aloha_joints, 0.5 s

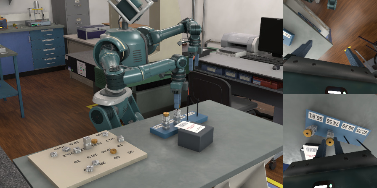R joints 76 58 -71 110 -95 99 -135, 428 -266 129, -1 0 -100, -9 100 0, 25. L joints 109 48 -95 118 -74 92 -110, 381 169 210, 0 0 -100, 0 100 0, 110. Torso joints 405. Base. Camera 879 -1665 678, -39 86 -32, 91 41 -1
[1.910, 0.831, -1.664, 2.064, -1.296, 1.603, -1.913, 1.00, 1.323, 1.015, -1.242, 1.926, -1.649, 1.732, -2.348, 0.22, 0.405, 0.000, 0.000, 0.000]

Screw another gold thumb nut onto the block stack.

[1.910, 0.831, -1.664, 2.064, -1.296, 1.603, -1.914, 1.00, 1.306, 1.015, -1.250, 1.926, -1.665, 1.714, -2.349, 0.18, 0.405, 0.000, 0.000, 0.000]
